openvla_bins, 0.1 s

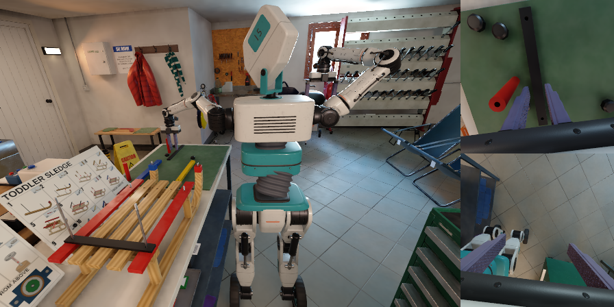R 497 -280 1174, 4 92 40, 100 -2 -6, 128. L -403 -38 1497, 5 92 40, 98 3 -17, 32. Base. Camera 602, -4 -92 -40

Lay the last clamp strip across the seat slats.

128 128 128 128 128 128 255 128 133 130 128 128 128 63 128 128 128
